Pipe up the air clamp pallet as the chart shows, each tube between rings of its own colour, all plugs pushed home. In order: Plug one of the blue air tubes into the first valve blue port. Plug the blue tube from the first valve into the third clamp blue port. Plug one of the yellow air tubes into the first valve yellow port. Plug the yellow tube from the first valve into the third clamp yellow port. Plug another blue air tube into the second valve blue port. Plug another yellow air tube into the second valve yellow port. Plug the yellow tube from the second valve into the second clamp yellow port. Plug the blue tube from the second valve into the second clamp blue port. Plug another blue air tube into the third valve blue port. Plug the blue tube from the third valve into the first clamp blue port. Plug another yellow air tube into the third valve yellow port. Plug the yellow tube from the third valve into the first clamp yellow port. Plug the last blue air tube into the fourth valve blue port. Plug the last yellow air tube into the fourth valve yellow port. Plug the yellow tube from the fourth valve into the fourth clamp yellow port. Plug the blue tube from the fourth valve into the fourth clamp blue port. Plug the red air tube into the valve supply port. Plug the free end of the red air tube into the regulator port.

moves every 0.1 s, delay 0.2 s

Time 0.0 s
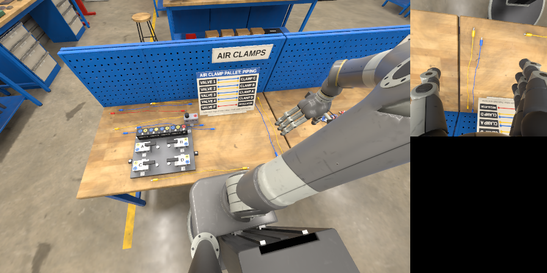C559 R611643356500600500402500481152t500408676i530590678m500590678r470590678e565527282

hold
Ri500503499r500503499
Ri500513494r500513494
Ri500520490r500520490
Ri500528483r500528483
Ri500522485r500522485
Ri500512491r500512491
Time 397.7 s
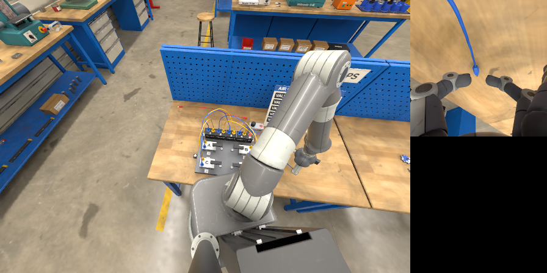C559 R637711326519598491565494576026t500474658i530624657m500524660r470625657e572560337

hold
hold
R499503500502498503500
R498506500504496506500
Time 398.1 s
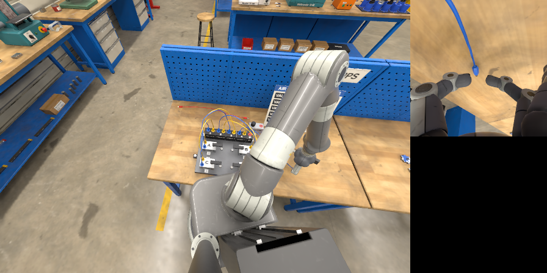C559 R637711326519598491565494576026t500474658i530624657m500524660r470625657e572560337

R497507499506494509500
R495507501508493510500
R494509502508494510500
R494511501506495508500
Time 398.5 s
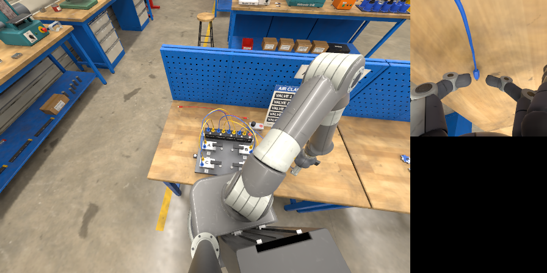C559 R635714327509600498560496580026t500474658i530624657m500524660r470625657e582558328

R496512501503497505500
R498511501
R499506500501500500500
R500502499
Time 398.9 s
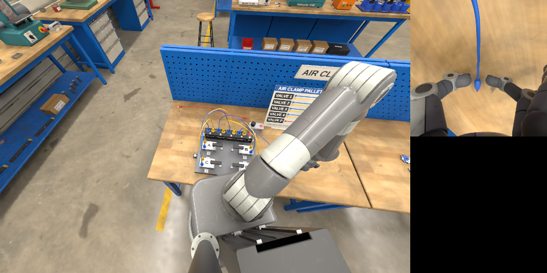C559 R633719328499600506555496583026t500474658i530624657m500524660r470625657e590561323

hold
Rt500503500m500496500
Rt500504500m500495500
Rt500504500m500495500
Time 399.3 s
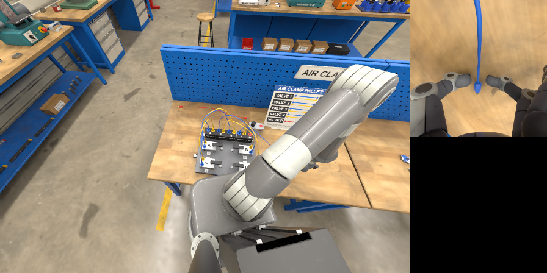C559 R633720328500600506555495583026t500474658i530624657m500523660r470625657e591561322

Rt500504500m500495500
Rt500503500m500495500
Rt500503500m500495500
Rt500504500m500495500
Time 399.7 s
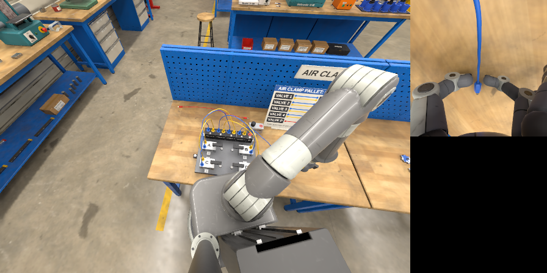C559 R633720328500600506555495583016t500479658i530624657m500517660r470625657e591561322

Rt500504499m500495500
Rt500505499m500495500
Rt500504499m500495500
Rt500504500m500495500
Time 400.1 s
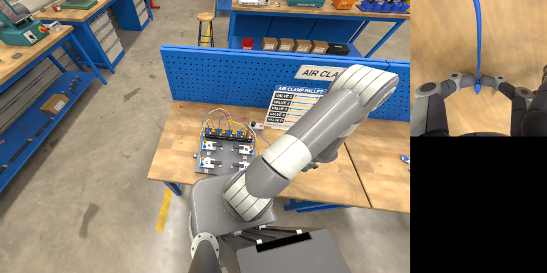C559 R633720328500600506555495583006t500482658i530624657m500512660r470625657e591561322

Rt500504500m500495500
Rt500505500m500494500
Rt500501499m500498499
Rt500511493i500497503m500483489r500496503
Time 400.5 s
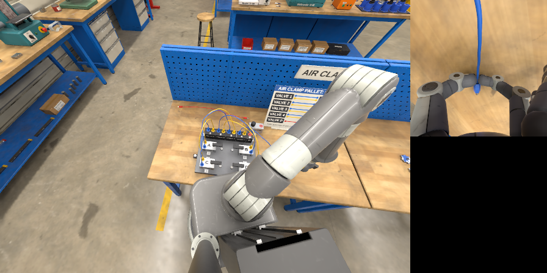C559 R633720328500600506555495583000t500485659i530624657m500508661r470625657e591561322

Rt500521485i500493506m500469475r500493506
Rt500526480i500493506m500462465r500493506
Rt500523483i500492506m500466470r500492506
Rt500519487i500492506m500471476r500492506
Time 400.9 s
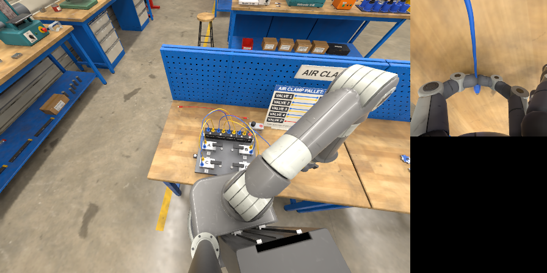C559 R633720328500600506555495583000t500488657i530620661m500504659r470620661e591561322

Rt500516490i500492506m500475481r500492506
Rt500514492i500492505m500478485r500492505
Rt500514491i500492505m500477484r500492505
R500501500t500515490i500492505m500476482r500492505
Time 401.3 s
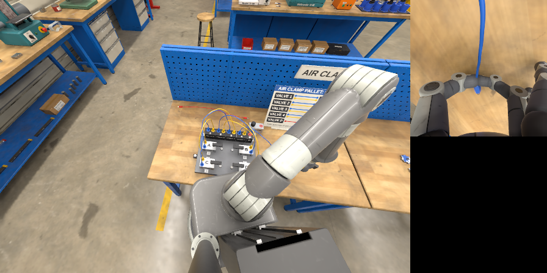C559 R633720328500600506555495583000t500489657i530611668m500505659r470611668e591561322

Rt500516490i500492505m500475482r500492505
Ri500493504m500474481r500493504
Rt500514492i500494503m500478485
R499500500i500497501
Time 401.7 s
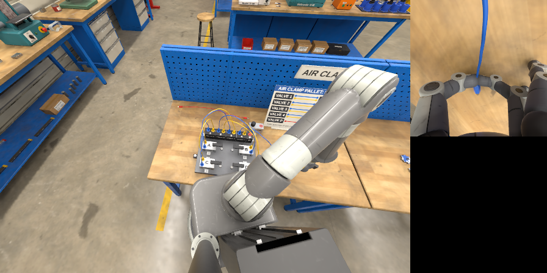C559 R633720328500600506555495583000t500488657i530602673m500505659r470604672e591561322

R499495500t500516489i500497501m500474481
R500488500t500519487i500497501m500471477
R500480500t500517489i500496502m500474481r500497501
R500475500t500513492i500495502m500479485r500496502
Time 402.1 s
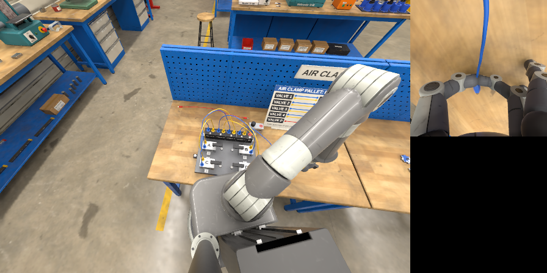C559 R633718328500600507555495583000t500488657i530597675m500505660r470599675e589560322

R500478500t500512493m500480487r500497501
R500484500t500514492i500499500m500478485r500497501
R500492500t500515490m500476482
Rt500516490i500502499m500475482
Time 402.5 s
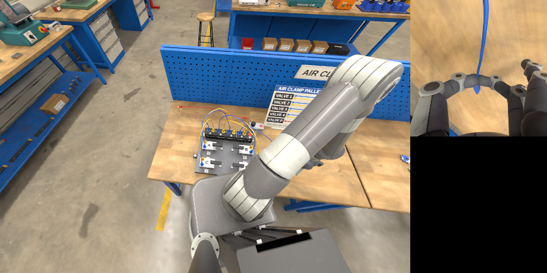C559 R633709328500600507555495583000t500488658i530592677m500505660r470595676e584553321

Rt500516489m500475481
Rt500517489m500474480
R499499500500500501500t500517488m500473479
R494497499501501503500t500518488m500472479
R488494498503502506500m500472478
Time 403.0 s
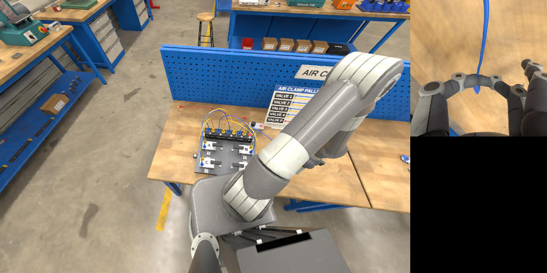C559 R633708328500600506555495583000t500488658i530594676m500505660r470594677e583553321

R478490497506503511500t500519487m500471477
R469486496509504516500t500520486m500469475
R461484494513505521500t500521485m500468473
R455483493515506524500t500523483m500465469
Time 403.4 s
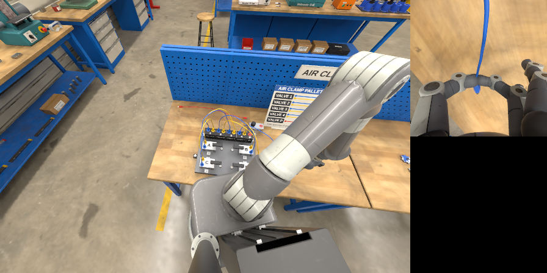C559 R625704327487598513559497581000t500488657i530594676m500505660r470594677e585550314

R452483491516507525500t500524482m500464467
R451484491517507525500
R452487490518508524500e528514468
R451489491518509524500
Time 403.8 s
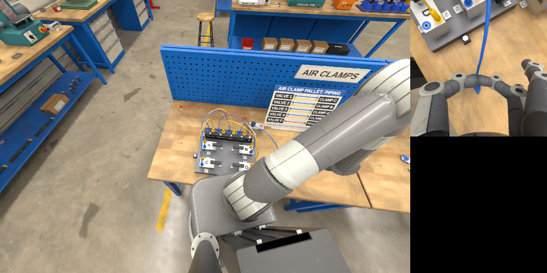C559 R604697324458584536566501575000t500489657i530594676m500505660r470594677e593549299

R450490493518510523500
R449492495518511521500
R452496497516513517500
R458500499513513513500
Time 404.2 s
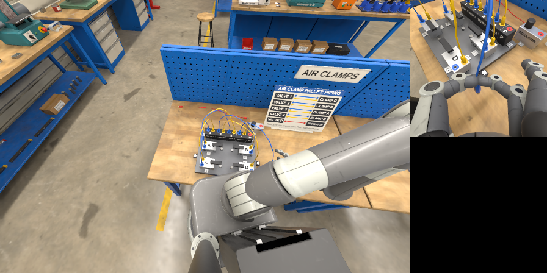C559 R582691321442553561575506566000t500489657i530594676m500505660r470594677e606559284

R469501502509510509500e520530482
R480500503506507505500e512522498
R490500502e505511503
R496500500500501501500e501504502
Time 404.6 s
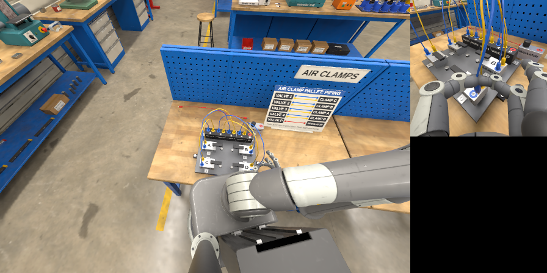C559 R567690322447531578584509553000t500489657i530594676m500505660r470594677e615571276

hold
hold
R501504498500500501500
R502507496
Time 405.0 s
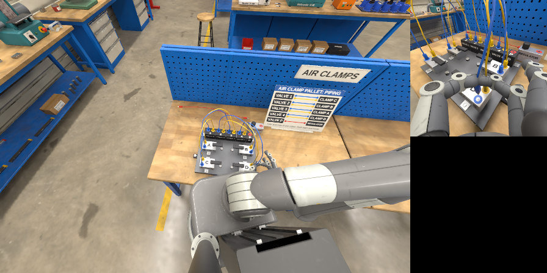C559 R565690322448530580585510552000t500489657i530594676m500505660r470594677e615572276

R502508496499500501500
R502508497
R500508499
R499506501
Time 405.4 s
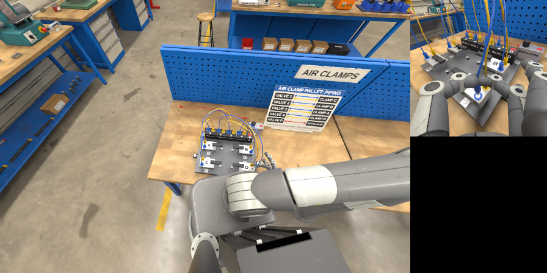C559 R566693320447530580585512552000t500489657i530594676m500505660r470594677e617576276

R498505502
R498505503
R499505502
R500504500
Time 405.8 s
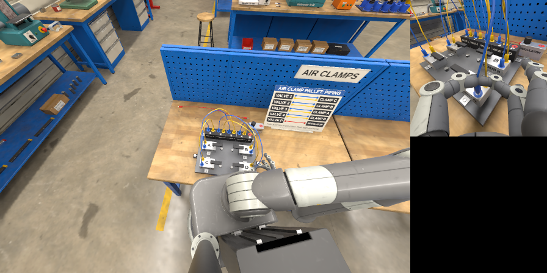C559 R565696321447530580585512552000t500489657i530594676m500505660r470594677e619579276

R500505500
R500505500
hold
hold
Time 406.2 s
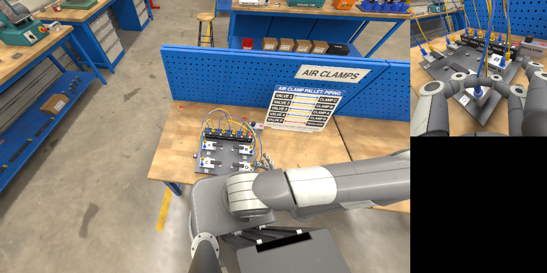C559 R565697321447530580585512552000t500489657i530594676m500505660r470594677e619580276

R501503500500500498500
R501504500500500496500
R500505500500500495500
R500506500500500495500
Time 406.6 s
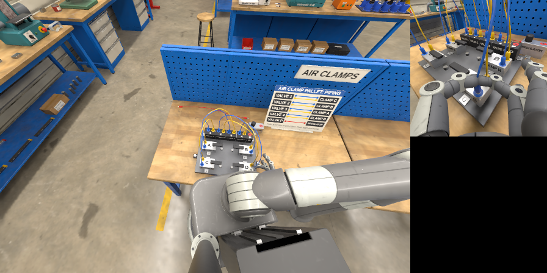C559 R565698321448531580585510552000t500489657i530594676m500505659r470594677e619579276

R501507500500500495500
R502508500500500494500m500464468
R502508501500500494500
R501507501500500495500
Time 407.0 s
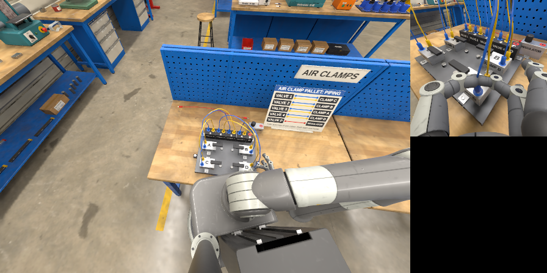C559 R565699321450535579586504551000t500489657i530594676m500505659r470594677e619578276

R501511501
R501514501
R502514500t500523484m500464469
R503514500501499498500m500464470
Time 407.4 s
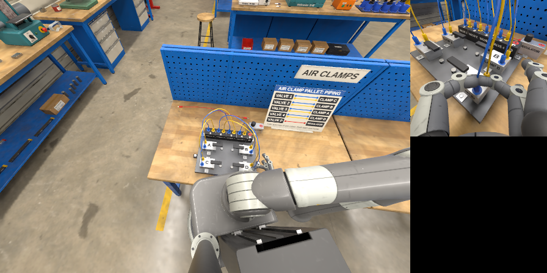C559 R565699321452537579586501551000t500489656i530594676m500506658r470594677e618577276

R500500501500500500500
hold
Rm500464469
R500502500
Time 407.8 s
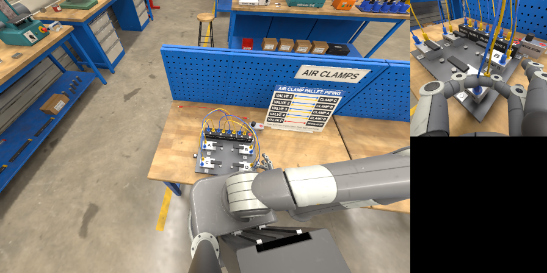C559 R564699321452539579586502551000t500489657i530594676m500505659r470594677e617576277

hold
R500503501
R501506500501500499500
R501509500502500499500
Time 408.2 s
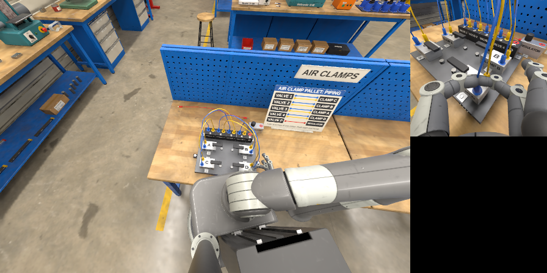C559 R564699321452538579586502551000t500489656i530594676m500505659r470594677e618576276

R502512501
R502514501501499498500
hold
hold
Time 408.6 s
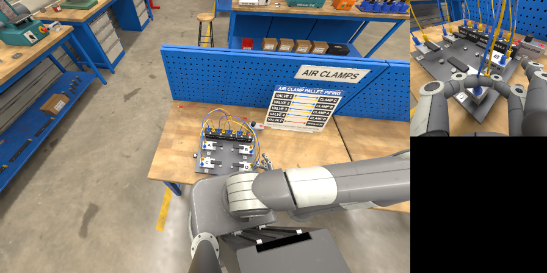C559 R564699322452537580586501551000t500489656i530594676m500506658r470594677e619578276

R503509501m500464470
R503506501t500517489i500506497m500471478r500506497
R503504501t500502497i500517491m500493493r500517491
R502502500502500500500t500488501i500523487m500514501r500527483
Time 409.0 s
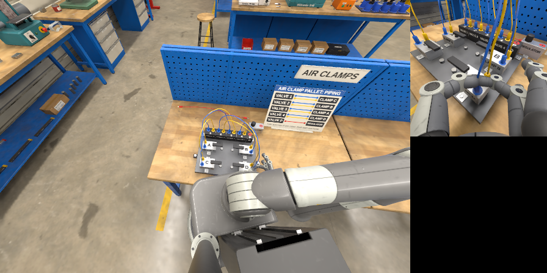C559 R564699321452538579585500552000t500489656i530594676m500505658r470594677e618576276

R501501500t500485502i500520487m500519502r500523485
R502501499t500484503i500515488m500520502r500515488
R505499494t500491502i500509492r500507494e501502503
R510497488501499499500t500497500m500503500e499498509
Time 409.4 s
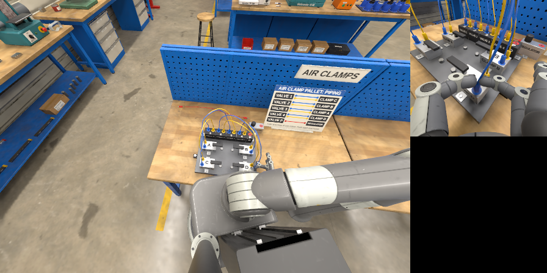C559 R565699321452537579585500552016t500479657i530617663m500518659r470620661e618577275

R521493489501494496500e494487512
R533488495501488493500t500501500m500497500
R539482512501481488500
R539479531501476484500
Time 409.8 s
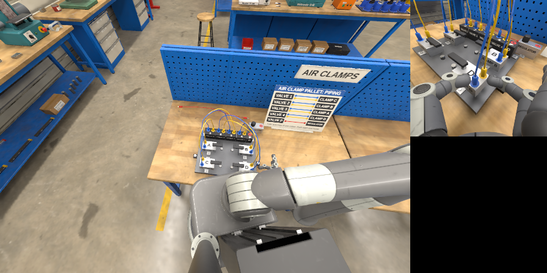C559 R572697317449538577582495557028t500473657i530624657m500525660r470625657e615572280

R532480547502475483500e471468534
R523482556503477483500
R514484560503478483500
R506486562503478484500
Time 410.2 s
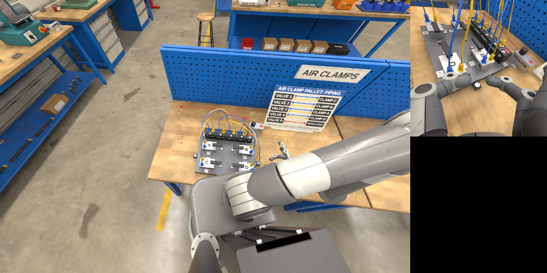C559 R587688331435551557554477581026t500474658i530624657m500523660r470625657e602557294

R498488563503478485500
R492488563502478485500
R486489562502479485500
R480490560503479486500
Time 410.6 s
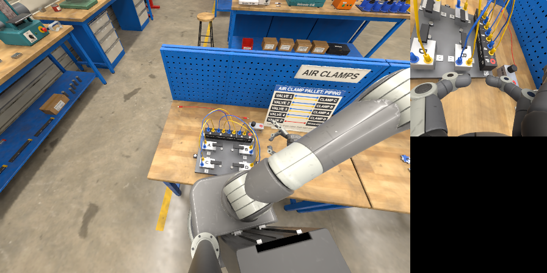C559 R588683358433565536516465592026t500474658i530624657m500523660r470625657e590552311

R474492558503479487500
R470494555503479487500
R465497553503479488500
R461499551503479488500
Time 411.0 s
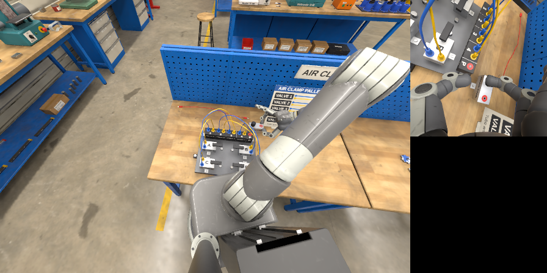C559 R579679385439577516477463590026t500474658i530624657m500523660r470625657e578552324

R458501548504479489500
R456501546504479489500
R453503543504479490500e465512529
R450504541504479491500e464514529
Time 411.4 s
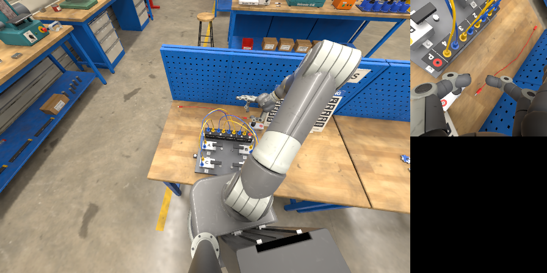C559 R561679406450586501443466574026t500474658i530624657m500523660r470625657e565556338

R449506537503479491500
R448507534504479491500
R446510530505479492500
R443511528505479492500
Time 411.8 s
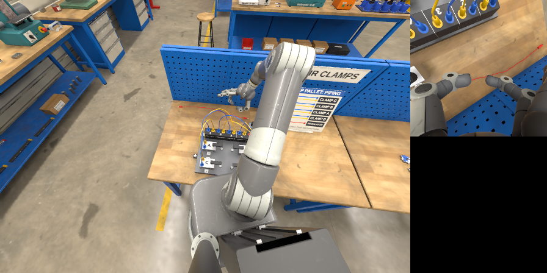C559 R539681424464593491418473549026t500474658i530624657m500523660r470625657e549564350

R443514524506479492500
R442516522507479493500
R442517519507478494500
R443518518508478495500
